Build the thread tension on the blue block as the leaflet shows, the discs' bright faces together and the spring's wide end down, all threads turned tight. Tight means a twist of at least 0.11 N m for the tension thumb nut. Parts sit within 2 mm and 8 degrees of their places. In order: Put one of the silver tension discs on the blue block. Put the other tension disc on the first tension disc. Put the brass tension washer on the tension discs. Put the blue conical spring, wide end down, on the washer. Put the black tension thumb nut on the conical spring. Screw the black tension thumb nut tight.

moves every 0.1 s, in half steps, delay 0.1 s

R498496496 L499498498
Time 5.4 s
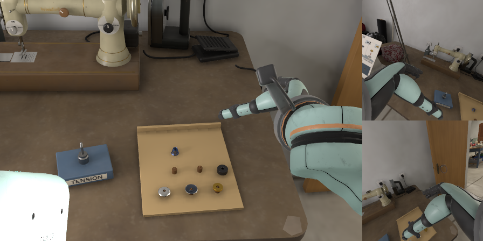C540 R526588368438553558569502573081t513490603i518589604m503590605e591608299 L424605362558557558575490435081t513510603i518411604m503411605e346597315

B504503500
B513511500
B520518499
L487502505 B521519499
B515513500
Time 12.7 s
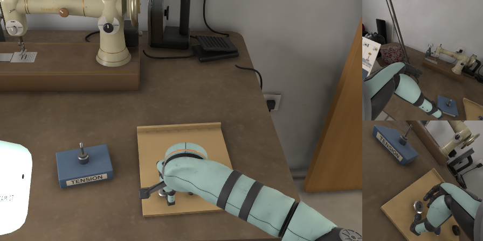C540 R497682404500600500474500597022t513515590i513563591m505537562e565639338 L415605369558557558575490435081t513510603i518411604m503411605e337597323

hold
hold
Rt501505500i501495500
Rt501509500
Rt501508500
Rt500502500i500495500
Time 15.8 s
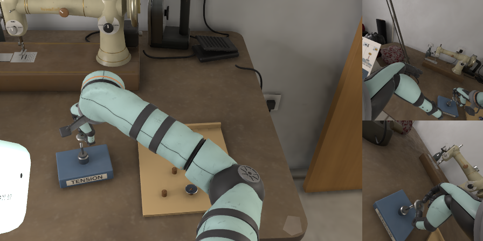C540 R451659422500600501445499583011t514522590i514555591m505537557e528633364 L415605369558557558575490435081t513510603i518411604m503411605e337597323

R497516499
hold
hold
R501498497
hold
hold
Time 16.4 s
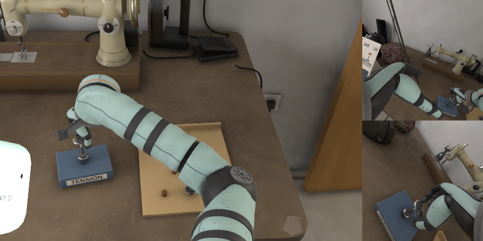C540 R450663422500600500444500583011t514522590i514555591m505537557e525635364 L415605369558557558575490435081t513510603i518411604m503411605e337597323

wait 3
R504502500
R505508502
R504508500
R501506497
R501504497
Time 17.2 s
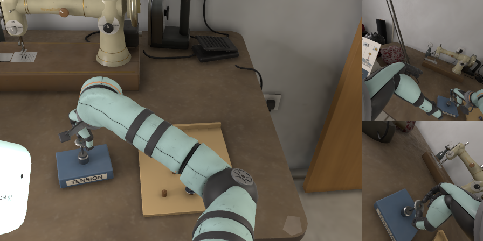C540 R450664423500600501444500583011t514522590i514555591m505537557e525636364 L415605369558557558575490435081t513510603i518411604m503411605e337597323

R501504497
hold
hold
hold
R501506497
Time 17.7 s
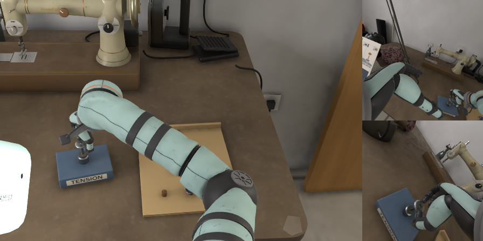C540 R450666422500600500444500583011t514522590i514555591m505537557e525637364 L415605369558557558575490435081t513510603i518411604m503411605e337597323

R501516497
R502520499
R501520497
R501520497
R501516497
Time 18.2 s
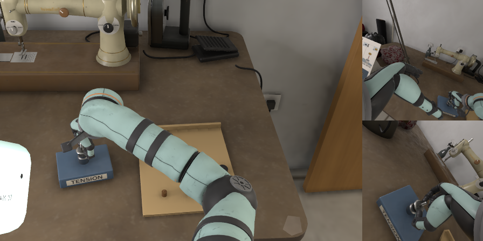C540 R450672422500600500444500583011t514522590i514555591m505537557e525639363 L415605369558557558575490435081t513510603i518411604m503411605e337597323

R501508497
hold
hold
hold
Ri500498500
Rt501500500i500499500
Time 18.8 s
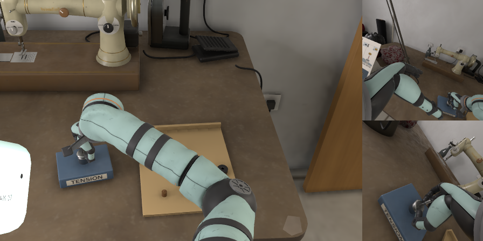C540 R450674423500600500444500583011t514522590i514555591m505537557e525641363 L415605369558557558575490435081t513510603i518411604m503411605e337597323

Rt500499500i500501500
Rt500498500i500502500
Rt499497500i500503499
Rt499495500i499506500m500500501
Rt499495500i499507500m500500503
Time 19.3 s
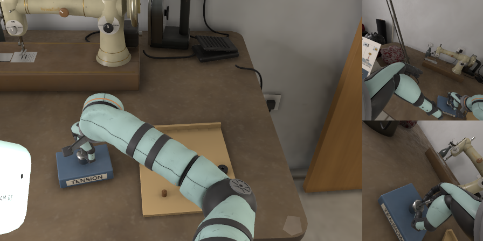C540 R450674422500600500444500583014t514520590i514557591m505537557e525641363 L415605369558557558575490435081t513510603i518411604m503411605e337597323

Rm500500504
hold
Rm500500502
R501492497
R501484497m500500501
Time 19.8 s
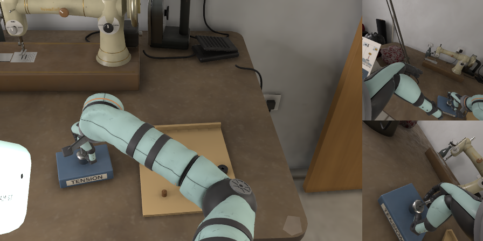C540 R450674422500600500444500583022t513515590i513564591m505537561e525641363 L415605369558557558575490435081t513510603i518411604m503411605e337597323

R501468497
R501446497
R519440492504504503500
R552446483514510509500
R582458474523516513500
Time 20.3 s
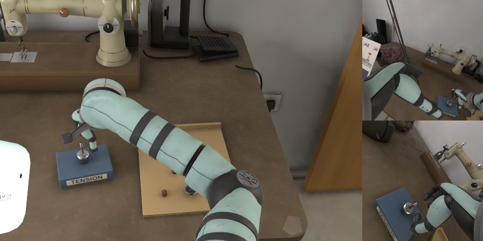C540 R454662422498600504446496584022t513515590i513564591m505537562e527636363 L415605369558557558575490435081t513510603i518411604m503411605e337597323

R604474465527522517500
R613484462529524516500
R613486462526522511500
R610498464512522505500
R607516467489522497500
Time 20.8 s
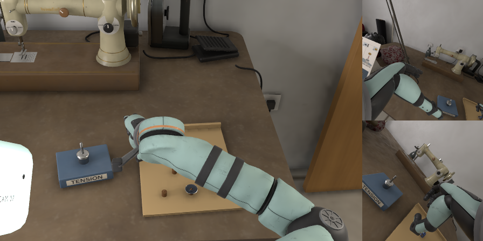C540 R479657414489595528464470588022t513515590i513564591m505537562e557637347 L415604369558557558575490435081t513510603i518411604m503411605e337597323

R604534474473522492500
R599546477466522491500
R586548479467520493500
R567546482471516493500
R545542487481510494500
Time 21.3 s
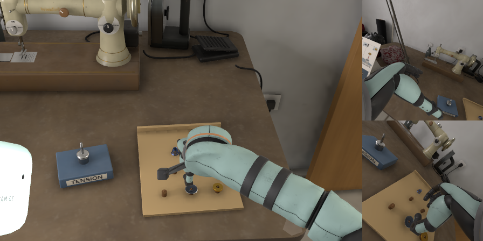C540 R509668406498600506484493598022t513515590i513564591m505537562e571628333 L415605369558557558575490435081t513510603i518411604m503411605e337597323

R521538493492504498500
R507526496
hold
hold
hold
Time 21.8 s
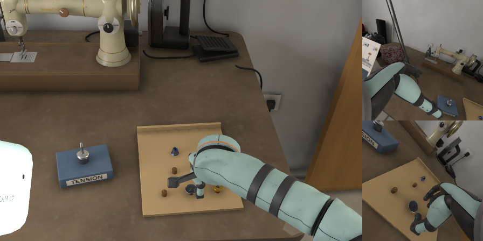C540 R513676405500600500487500599022t513515590i513564591m505537562e572628331 L415604369558557558575490435081t513510603i518411604m503411605e337597323

hold
hold
R497496499
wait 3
R496512500
R492526502
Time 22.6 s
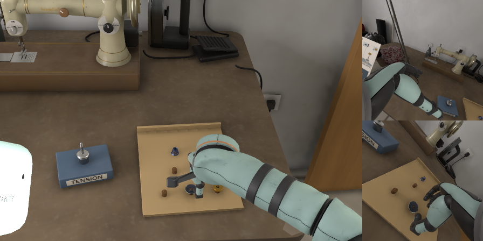C540 R513676405500600500487500599022t513515590i513564591m505537562e572629331 L415605369558557558575490435081t513510603i518411604m503411605e337597323

R495528503
R496522502
R499510498
R498500496
hold
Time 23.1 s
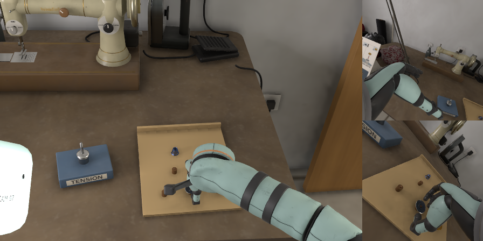C540 R512682406500600500487500599022t513515590i513564591m505537562e571633332 L415605369558557558575490435081t513510603i518411604m503411605e337597323

hold
Rt500502500i500497500
Rt501504500i501495500
hold
Rt501504500i501495500
Ri500495500
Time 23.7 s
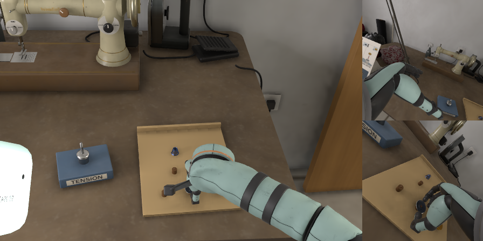C540 R512682406500600500487500599017t514519590i514559591m505537562e571633332 L415605369558557558575490435081t513510603i518411604m503411605e337597323

hold
Rt500502500i500501500
Rt499498500i500499500
Rt499500500i501497499m500500499
Rm500500497
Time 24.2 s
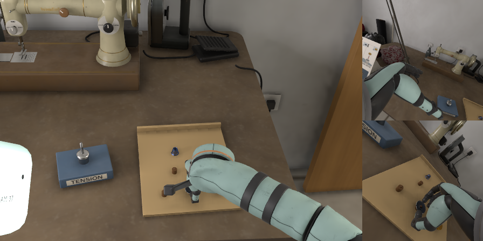C540 R512682406500600500487500599014t514520590i514557591m505537562e571633332 L415605369558557558575490435081t513510603i518411604m503411605e337597323

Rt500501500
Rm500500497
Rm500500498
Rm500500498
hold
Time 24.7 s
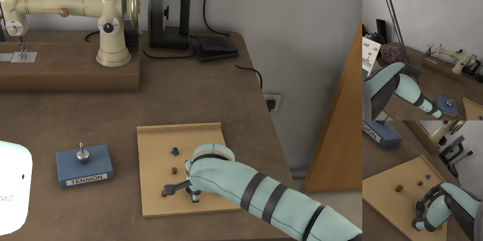C540 R512682406500600500487500599013t514521590i515556591m505537558e571633332 L415605369558557558575490435081t513510603i518411604m503411605e337597323

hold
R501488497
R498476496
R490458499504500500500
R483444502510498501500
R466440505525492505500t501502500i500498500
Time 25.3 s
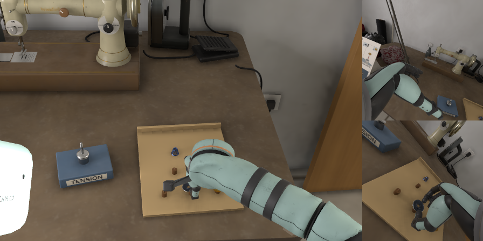C540 R511677406500600502487498599012t514521590i515554591m505537557e571631332 L415604369558557558575490435081t513510603i518411604m503411605e337597323

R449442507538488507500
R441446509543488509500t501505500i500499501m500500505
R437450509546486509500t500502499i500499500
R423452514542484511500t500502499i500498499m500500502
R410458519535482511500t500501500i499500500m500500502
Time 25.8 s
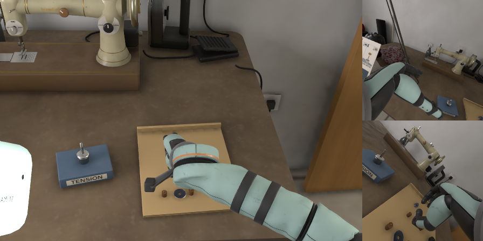C540 R497662409492594534478465591007t515525590i515553591m505536561e570635333 L415605369558557558575490435081t513510603i518411604m503411605e337597323

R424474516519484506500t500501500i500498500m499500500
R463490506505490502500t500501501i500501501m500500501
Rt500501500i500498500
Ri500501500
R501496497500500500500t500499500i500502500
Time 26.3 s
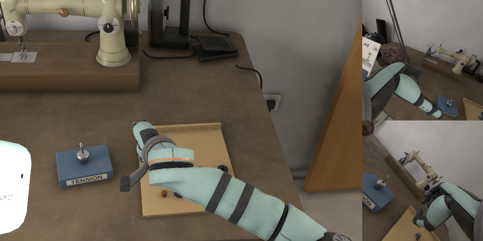C540 R483657413483587546470451582005t515526590i515552591m505536562e562643339 L415605369558557558575490435081t513510603i518411604m503411605e337597323

R511496494495502498500t499493501i499508500
R524496489484506495500t499489500i499512500
R541496483473508492500
R557494476463512490500i499505500
R565496474459514490500
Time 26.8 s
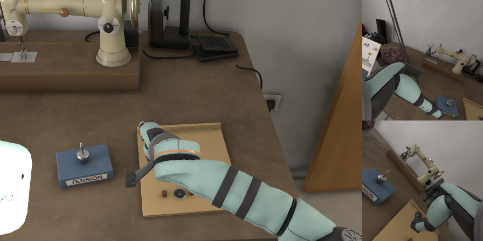C540 R487657411487591539472459586017t514519591i514561591m505536562e565637338 L415605369558557558575490435081t513510603i518411604m503411605e337597323

R565500477458514489500
R557514479462512489500
R545530483470508491500
R529550487481506494500
R514566492
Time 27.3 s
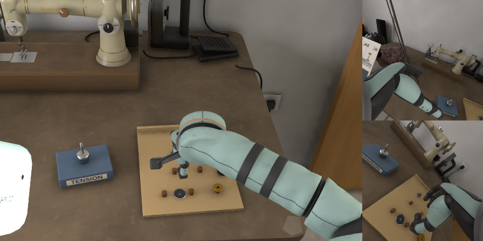C540 R504660404498600505480494598022t514515590i513563591m505536562e570624335 L415605369558557558575490435081t513510603i518411604m503411605e337597323

R504562495
R501546497
R499526498
hold
hold
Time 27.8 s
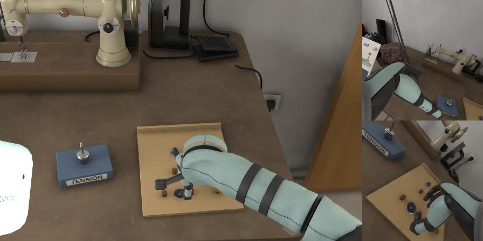C540 R507676403500600500482500598022t514515590i513563591m505536562e570631334 L415605369558557558575490435081t513510603i518411604m503411605e337597323

R496506500t500499500i500501500
R495518503
R494524506
R495524507
R497518504
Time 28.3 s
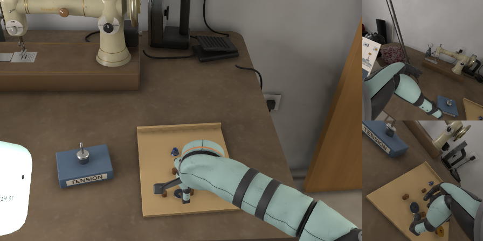C540 R506680404500600500482500598023t514515590i513564591m505536562e569634334 L415605369558557558575490435081t513510603i518411604m503411605e337597323

R500512500
R499504498
hold
hold
R498502496
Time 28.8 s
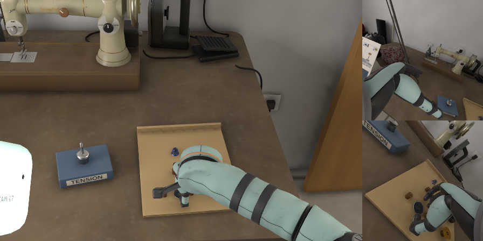C540 R506683405500600500482500598023t514514590i513564591m505536562e568636335 L415604369558557558575490435081t513510603i518411604m503411605e337597323

R498508496
R499508498
R499504498
R499500498
hold
Ri500500501
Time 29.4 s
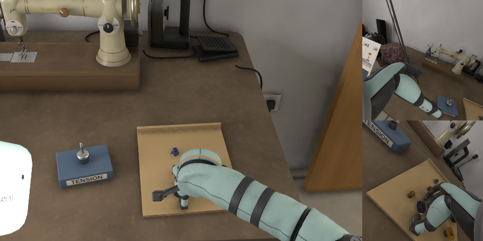C540 R505685405500600500482500598023t514514590i513564591m505536562e568638335 L415604369558557558575490435081t513510603i518411604m503411605e337597323

hold
Rt500502500i500498501
Rt501508501i501492501
Rt501511501i502489501
Ri501492500
Rt500506499i500495500
Rt499497499i500498499
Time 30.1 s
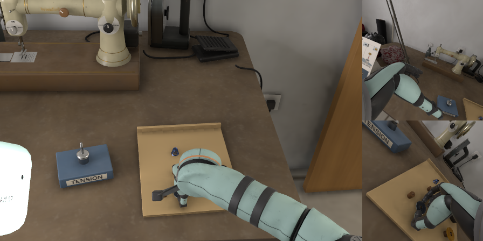C540 R505685405500600500482500598012t515522591i515557592m505536562e568638335 L415605369558557558575490435081t513510603i518411604m503411605e337597323

Rm500500498
Rm500500497
hold
Rt500502500i500498500m500500497
hold
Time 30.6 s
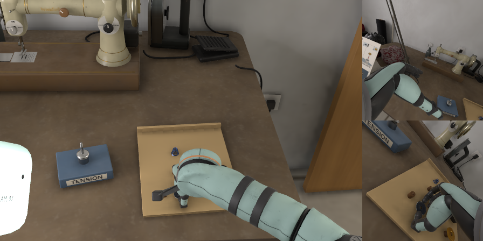C540 R505686405500600500482500598014t514519590i515555591m505537559e568638335 L415605369558557558575490435081t513510603i518411604m503411605e337597323

Ri500497500
R501496497m500500499
R501492497
R499490498
R499486498
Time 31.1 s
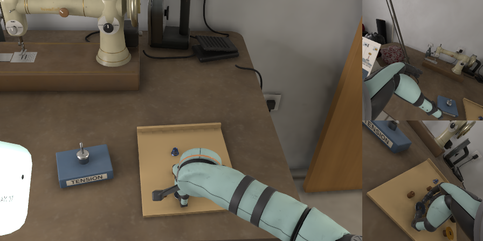C540 R505685405500600500482500598012t514521591i515554592m505537557e568637335 L415605369558557558575490435081t513510603i518411604m503411605e337597323

R499482498
R499482498
R499488498
hold
hold
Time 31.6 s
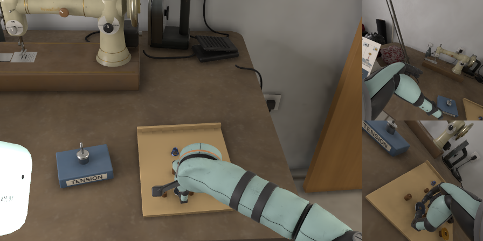C540 R505682405500600500482500598012t514521591i515554592m505537557e568636335 L415605369558557558575490435081t513510603i518411604m503411605e337597323

R501496497
hold
R499490498
R499482498
R496468500503498501500
R488448502507498501500
R466434505515494503500
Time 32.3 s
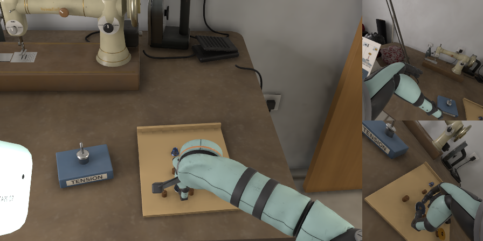C540 R505678405500600501482499598012t514521591i515554592m505537557e569634335 L415605369558557558575490435081t513510603i518411604m503411605e337597323

R440424512529486507500
R421426518534482509500
R411434521533482510500
R402452525522480507500
R394476530505478502500
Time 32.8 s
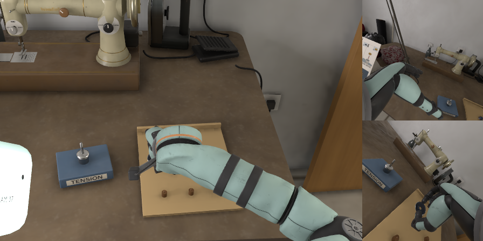C540 R488660410492597524471474592012t514521591i515554592m505537557e563635342 L415604369558557558575490435081t513510603i518411604m503411605e337597323

R389494535488476495500
R386502536475476488500
R394504532471478484500
R411502525471480484500
R439508517480486488500
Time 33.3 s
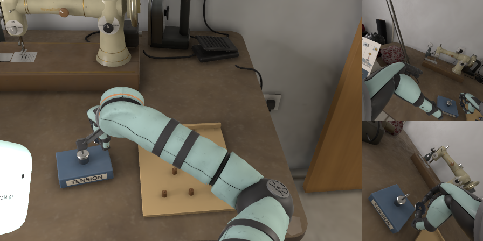C540 R458658420495599510450489586012t514521591i515554592m505537557e536635361 L415605369558557558575490435081t513510603i518411604m503411605e337597323

R468520508
R489522501
hold
hold
hold
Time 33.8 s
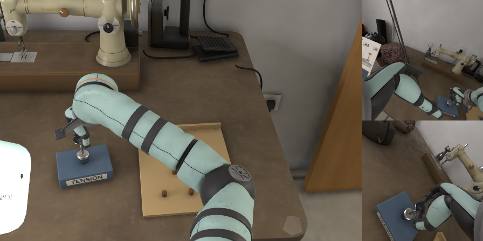C540 R449662422500600500444500583012t514521591i515554592m505537557e524634365 L415605369558557558575490435081t513510603i518411604m503411605e337597323

R501498497
hold
hold
R505498497
hold
hold
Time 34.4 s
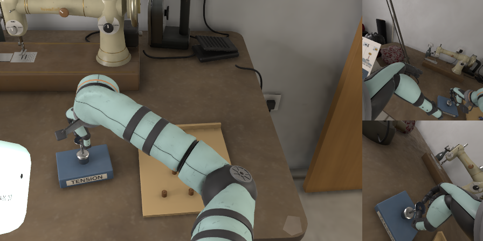C540 R449663422500600501445499583012t514521591i515554592m505537557e525634365 L415605369558557558575490435081t513510603i518411604m503411605e337597323

hold
R499502498
R499506498
R502506499
R502504499
R501502497
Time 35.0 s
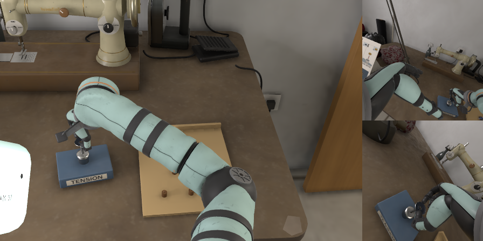C540 R449664422500600501444500583012t514521591i515554592m505537557e525635364 L415605369558557558575490435081t513510603i518411604m503411605e337597323

R501502497
R501502497
hold
hold
hold
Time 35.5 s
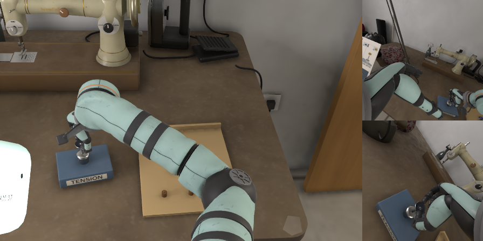C540 R449666422500600501444499583012t514521591i515554592m505537557e525636364 L415605369558557558575490435081t513510603i518411604m503411605e337597323

R501510497
R501522497
R501526497
R501524497
R501514497
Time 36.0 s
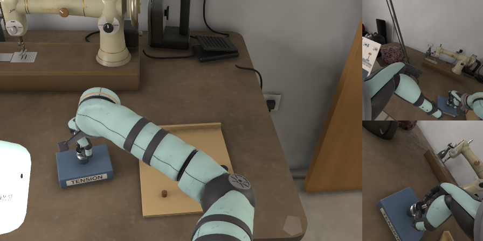C540 R449671422500600501445499583012t514521591i515554592m505537557e525638363 L415605369558557558575490435081t513510603i518411604m503411605e337597323

hold
hold
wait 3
Ri500499500
Rt500499500i500501500
Rt500498500i500502500
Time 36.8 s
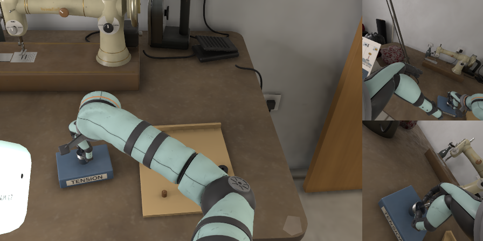C540 R449672422500600501445499583012t514521591i515554592m505537557e525639363 L415605369558557558575490435081t513510603i518411604m503411605e337597323

Rt500497500i500502500
Rt500497500i500503500
Rt499494500i499507500m500500501
Rt499497500i499507500m500500502
Rm500501504
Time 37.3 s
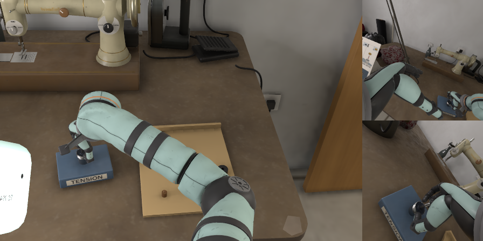C540 R449672422500600501445499583020t513515591i514560592m505537557e525639363 L415605369558557558575490435081t513510603i518411604m503411605e337597323

Rm500501504
R501496497m500500504
R501486497m500500504
R501472497m500500504
R501448497m500500502
